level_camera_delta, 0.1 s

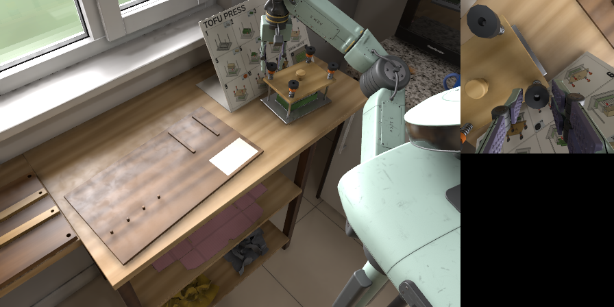R 133 703 967, 0 100 0, -100 0 -1, 38. Base. Camera 864, 0 76 65, 100 -1 0

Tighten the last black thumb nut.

R500500500500475500500 B500500500
